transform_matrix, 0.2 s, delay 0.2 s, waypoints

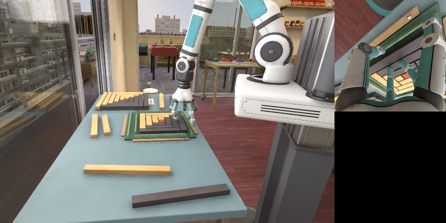R 392 -85 45, 1 0 -100, 91 41 0, 45, tips 0 -32 146, 99 -32 140, 18 24 146, -17 24 146, -98 -32 140. Base. Camera 193 819 424, 27 -89 -36, -95 -30 3
matrix: -0.415 0.910 0.005 0.392 0.910 0.415 -0.003 -0.085 -0.005 0.004 -1.000 0.045; gripper: 0.045; thumb: 0.000 -0.032 0.146; index: 0.099 -0.032 0.140; middle: 0.018 0.024 0.146; ring: -0.017 0.024 0.146; little: -0.098 -0.032 0.140
base: 0.000 0.000 0.000

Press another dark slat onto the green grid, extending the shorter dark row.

matrix: -0.414 0.910 0.005 0.378 0.910 0.414 -0.002 -0.091 -0.004 0.003 -1.000 0.045; gripper: 0.051; thumb: 0.000 -0.033 0.146; index: 0.111 -0.036 0.131; middle: 0.020 0.027 0.146; ring: -0.019 0.027 0.147; little: -0.110 -0.036 0.131
base: 0.000 0.000 0.001
